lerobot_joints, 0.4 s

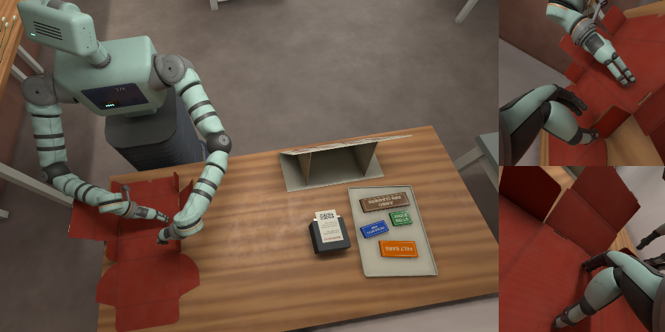R joints 52 22 -48 88 76 -75 9, 487 31 16, -1 -2 -100, 36 93 -2, 81, tips 13 -10 103, 18 89 104, 3 90 105. L joints 66 36 -40 63 116 -88 -39, 605 125 99, 9 -2 -100, 0 100 -2, 35, tips 13 -16 105, 18 -64 106, 3 -64 105. Torso joints 226. Base. Camera 821 407 1053, -43 3 -90, 16 99 -4
{"right_j1.pos": 52.4, "right_j2.pos": 22.4, "right_j3.pos": -47.9, "right_j4.pos": 88.3, "right_j5.pos": 75.7, "right_j6.pos": -75.5, "right_j7.pos": 9.5, "right_grip.pos": 100, "right_thumb_x.pos": 12.6, "right_thumb_y.pos": -10.1, "right_thumb_z.pos": 103.0, "right_index_x.pos": 18.1, "right_index_y.pos": 89.2, "right_index_z.pos": 104.2, "right_middle_x.pos": 3.0, "right_middle_y.pos": 90.1, "right_middle_z.pos": 105.1, "left_j1.pos": 66.0, "left_j2.pos": 36.0, "left_j3.pos": -39.9, "left_j4.pos": 63.0, "left_j5.pos": 116.5, "left_j6.pos": -88.0, "left_j7.pos": -39.3, "left_grip.pos": 43, "left_thumb_x.pos": 12.7, "left_thumb_y.pos": -16.5, "left_thumb_z.pos": 104.6, "left_index_x.pos": 17.8, "left_index_y.pos": -64.0, "left_index_z.pos": 105.5, "left_middle_x.pos": 3.4, "left_middle_y.pos": -63.8, "left_middle_z.pos": 105.4, "t1.pos": 225.9, "forward.pos": 0.0, "left.pos": 0.0, "turn_left.pos": 0.0}

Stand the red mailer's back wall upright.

{"right_j1.pos": 51.9, "right_j2.pos": 21.4, "right_j3.pos": -48.3, "right_j4.pos": 85.5, "right_j5.pos": 75.1, "right_j6.pos": -73.5, "right_j7.pos": 6.3, "right_grip.pos": 100, "right_thumb_x.pos": 12.6, "right_thumb_y.pos": -10.2, "right_thumb_z.pos": 103.0, "right_index_x.pos": 17.7, "right_index_y.pos": 89.1, "right_index_z.pos": 104.2, "right_middle_x.pos": 4.2, "right_middle_y.pos": 90.0, "right_middle_z.pos": 105.9, "left_j1.pos": 65.8, "left_j2.pos": 31.5, "left_j3.pos": -39.6, "left_j4.pos": 53.7, "left_j5.pos": 113.8, "left_j6.pos": -86.0, "left_j7.pos": -47.5, "left_grip.pos": 20, "left_thumb_x.pos": 12.9, "left_thumb_y.pos": -26.4, "left_thumb_z.pos": 104.3, "left_index_x.pos": 17.8, "left_index_y.pos": -51.8, "left_index_z.pos": 105.3, "left_middle_x.pos": 3.4, "left_middle_y.pos": -52.2, "left_middle_z.pos": 105.2, "t1.pos": 225.6, "forward.pos": 0.0, "left.pos": -0.1, "turn_left.pos": 0.0}
